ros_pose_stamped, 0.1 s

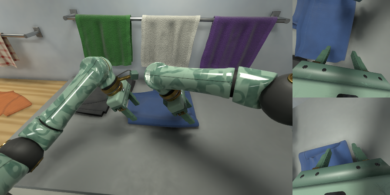R 597 -123 892, 11 -62 -78, -99 0 -14, 65. L 597 87 889, 13 -49 -86, -99 0 -14, 65. Base. Head 5 38. Camera 209 8 1257, 79 7 -62, 9 -100 0
right_pose: {position: {x: 0.5970, y: -0.1226, z: 0.8916}, orientation: {x: 0.648, y: -0.684, z: 0.279, w: 0.183}}
right_gripper: {position: 0.0652}
left_pose: {position: {x: 0.5969, y: 0.0867, z: 0.8888}, orientation: {x: 0.670, y: -0.694, z: 0.227, w: 0.129}}
left_gripper: {position: 0.0654}
base: {forward: 0.0000, left: 0.0000, turn_left: 0.000}
head: {pan: 0.088, tilt: 0.662}

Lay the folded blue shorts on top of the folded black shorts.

right_pose: {position: {x: 0.5974, y: -0.1195, z: 0.8729}, orientation: {x: 0.649, y: -0.684, z: 0.279, w: 0.183}}
left_pose: {position: {x: 0.5974, y: 0.0887, z: 0.8691}, orientation: {x: 0.671, y: -0.694, z: 0.227, w: 0.129}}
base: {forward: 0.0000, left: -0.0002, turn_left: 0.000}
head: {pan: 0.089, tilt: 0.663}
